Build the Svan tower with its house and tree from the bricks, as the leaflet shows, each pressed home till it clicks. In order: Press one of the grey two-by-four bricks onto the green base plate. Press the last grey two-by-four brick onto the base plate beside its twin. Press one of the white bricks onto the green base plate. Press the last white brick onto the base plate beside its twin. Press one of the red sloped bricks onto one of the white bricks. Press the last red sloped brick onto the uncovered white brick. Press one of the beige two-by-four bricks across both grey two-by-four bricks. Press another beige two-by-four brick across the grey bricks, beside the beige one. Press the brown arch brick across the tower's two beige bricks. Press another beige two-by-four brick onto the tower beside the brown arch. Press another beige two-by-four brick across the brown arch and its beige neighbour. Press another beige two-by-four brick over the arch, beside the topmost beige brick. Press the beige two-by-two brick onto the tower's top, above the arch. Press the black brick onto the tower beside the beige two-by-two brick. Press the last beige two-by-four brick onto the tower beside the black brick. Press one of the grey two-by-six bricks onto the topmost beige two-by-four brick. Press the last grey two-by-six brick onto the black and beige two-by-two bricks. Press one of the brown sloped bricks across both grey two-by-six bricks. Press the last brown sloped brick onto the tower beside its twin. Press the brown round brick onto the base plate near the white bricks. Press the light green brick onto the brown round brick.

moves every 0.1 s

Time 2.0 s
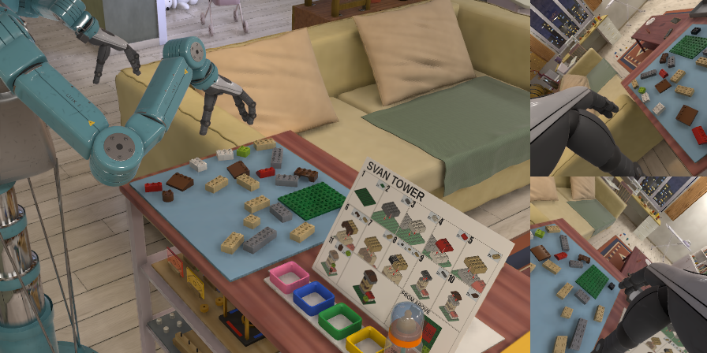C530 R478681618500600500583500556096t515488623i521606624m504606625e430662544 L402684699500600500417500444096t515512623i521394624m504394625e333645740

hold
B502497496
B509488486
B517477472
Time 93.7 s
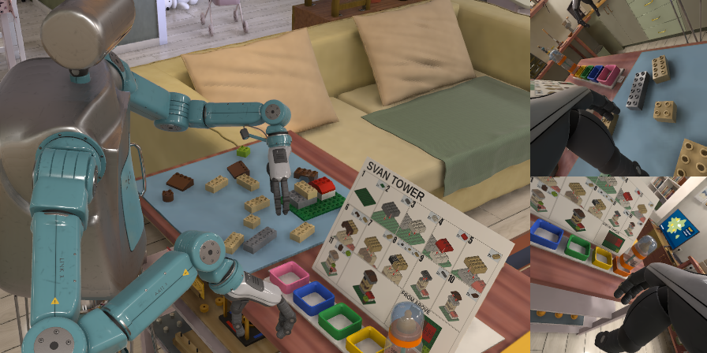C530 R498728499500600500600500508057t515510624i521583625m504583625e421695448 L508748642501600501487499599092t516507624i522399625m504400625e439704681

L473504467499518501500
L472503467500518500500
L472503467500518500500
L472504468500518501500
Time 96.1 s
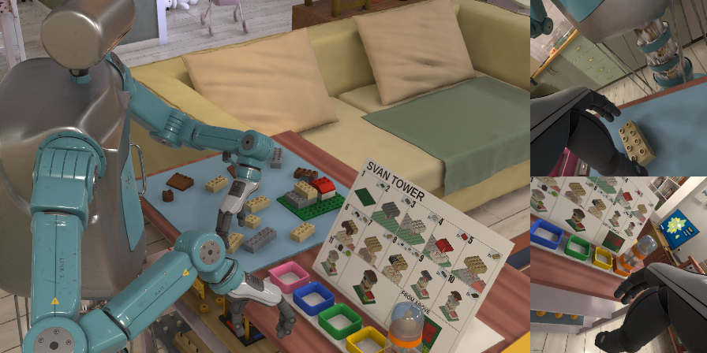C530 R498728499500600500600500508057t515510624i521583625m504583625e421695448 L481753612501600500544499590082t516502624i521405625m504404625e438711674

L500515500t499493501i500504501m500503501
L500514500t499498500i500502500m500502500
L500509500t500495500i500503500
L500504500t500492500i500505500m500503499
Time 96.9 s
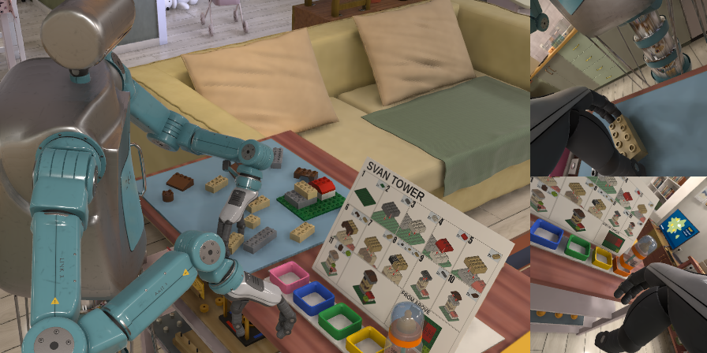C530 R498728499500600500600500508057t515510624i521583625m504583625e421695448 L481758612501600500544500590076t515499625i521407626m504408625e437712673

Lt500499500i500502500m500503500
Lt500493500i500507500m500509500
Lt500489500i500511500m500512500
Lt500490500i500511500m500510500
Lt500492500i500504500m500505500
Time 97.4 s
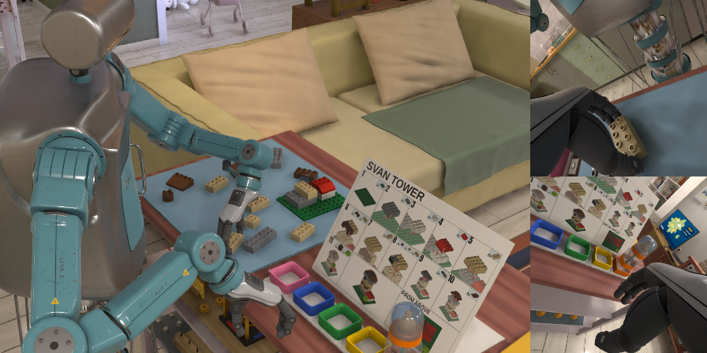C530 R498728499500600500600500508057t515510624i521583625m504583625e421695448 L481758612501600500544500590060t515492625i521417626m504417625e437712673

Lt500496500m500501500
Lt501484499i500509499m500505499
Lt502472496i500517498m500510498
Lt502469494i500520497m500512497
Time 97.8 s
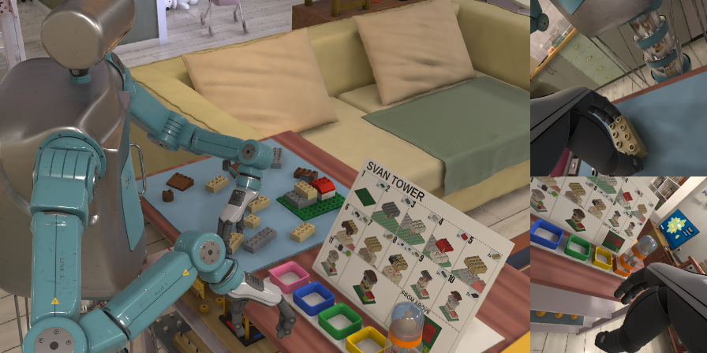C530 R498728499500600500600500508057t515510624i521583625m504583625e421695448 L481758612501600500544500590058t516490625i521417626m504417625e437712673

Lt502468494i499521497m500513498
Li499522496m500514497
Lt501469494
Lt501470495i500520497m501513498
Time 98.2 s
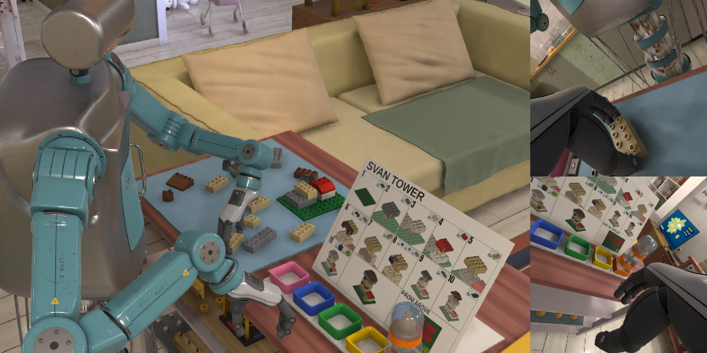C530 R498728499500600500600500508057t515510624i521583625m504583625e421695448 L481758612501600500544500590057t516491625i521418625m504418625e437712673

L500498500t500472496i500517498m501511498
L500491500t500474496i500516498
L501484502500499500500t500475496m500510498
L507482509500494500500i500515498
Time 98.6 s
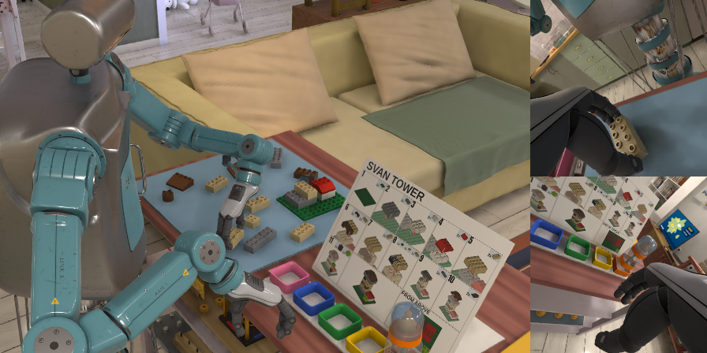C530 R498728499500600500600500508057t515510624i521583625m504583625e421695448 L481754613501600500543500590058t515491624i521418625m504418625e438711674

L514484517500489500500t501476497
L520489524500485500500t501475497
L524494528500483500500
L525496530500483500500t501474496
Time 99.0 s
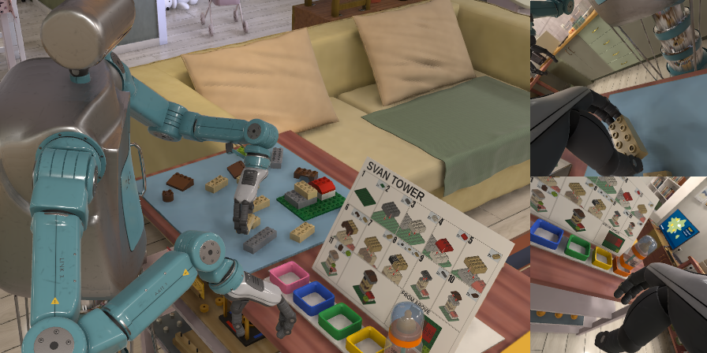C530 R498728499500600500600500508057t515510624i521583625m504583625e421695448 L490750623500600500522500598058t515491624i521418625m504418625e437708678

L524496530500482500500
L524496530500482500500
L524496530501482500500
L525495530501482499500
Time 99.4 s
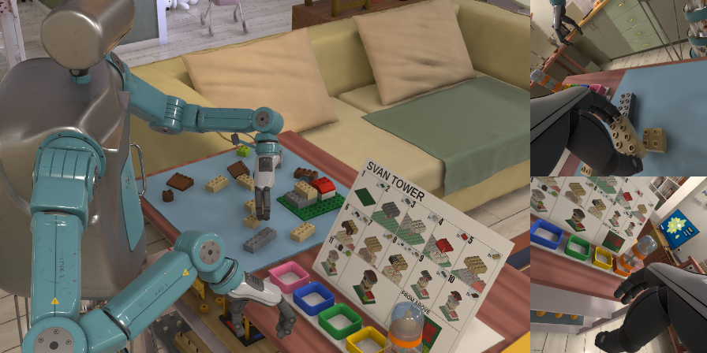C530 R498728499500600500600500508057t515510624i521583625m504583625e421695448 L501748635500600501496499600058t515491624i521418625m504418625e437705681

L524496530500482499500
L524496530500482500500
L524496529500482500500
L525495529501482499500
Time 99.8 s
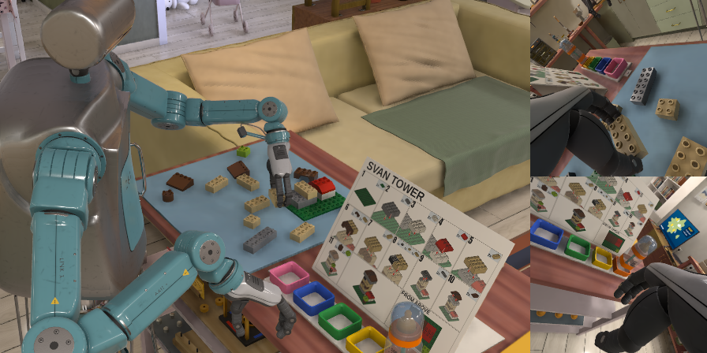C530 R498728499500600500600500508057t515510624i521583625m504583625e421695448 L511746648500600500469500595058t515491624i521418625m504418625e437703683

L524496529501482499500
L521497526501484500500
L518498522500487500500
L513503516500491499500
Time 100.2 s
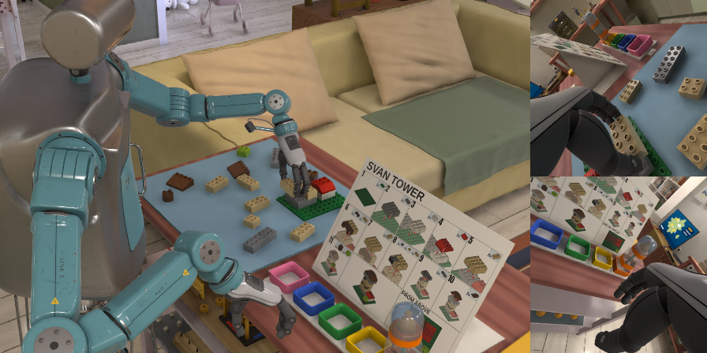C530 R498728499500600500600500508057t515510624i521583625m504583625e421695448 L520745658500600501450499586058t515491624i521418625m504418625e440701684

L508508510501494499500t502475496i499515498
L503509504
L501505500500499500500
hold
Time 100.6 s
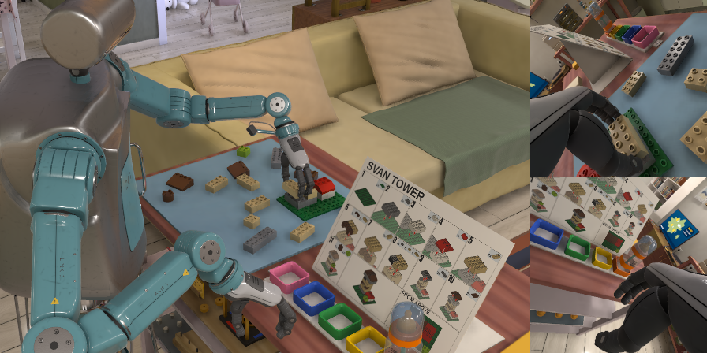C530 R498728499500600500600500508057t515510624i521583625m504583625e421695448 L521748660501600501446499584058t515491624i521418625m504418625e440701683

L500500500
Lt501476497i500514498
hold
L500501500
L502504502
L505507504t501477497m500509498
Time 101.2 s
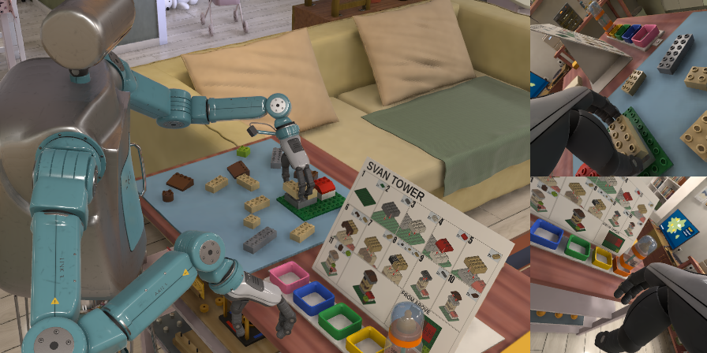C530 R498728499500600500600500508057t515510624i521583625m504583625e421695448 L522749660501600501446499584058t515491624i521418625m504418625e440701683

L504507503
L502505501
L500504500
L500504500500499499500
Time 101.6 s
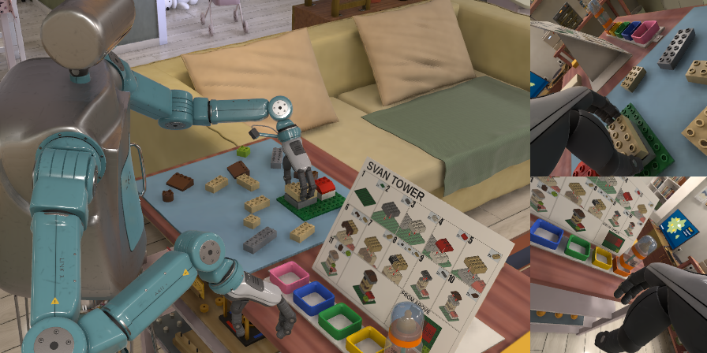C530 R498728499500600500600500508057t515510624i521583625m504583625e421695448 L523751661501600501446499584058t515491624i521418625m504418625e442702682

L500504500
L500502500500500500500
hold
hold
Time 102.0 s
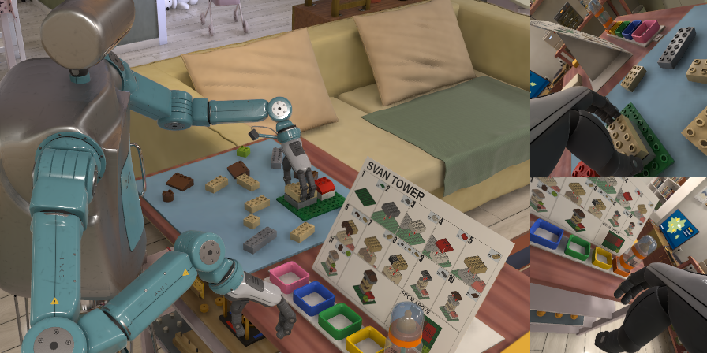C530 R498728499500600500600500508057t515510624i521583625m504583625e421695448 L523751661501600501446500584058t515491624i521419625m504418625e441702681

L500508500
L500514500
L499517500
L499517501
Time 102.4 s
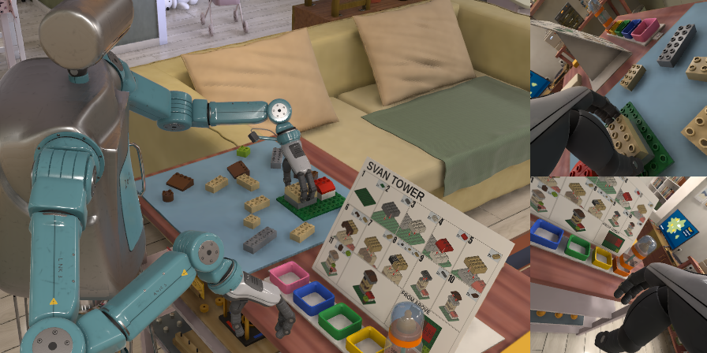C530 R498728499500600500600500508057t515510624i521583625m504583625e421695448 L523753661502600501446501584058t516493624i521420625m504420624e442702681

hold
Lt501474498i499514499
L499511501
L499507501
